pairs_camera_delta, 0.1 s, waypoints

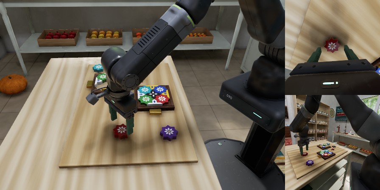R -70 95 722, -1 80 60, -66 -45 60, 78. Base. Camera 566, 1 -80 -60

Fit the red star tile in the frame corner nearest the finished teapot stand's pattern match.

position x=+1 y=+8 z=+6 | base forward=-1 left=-1 turn_left=+0.0
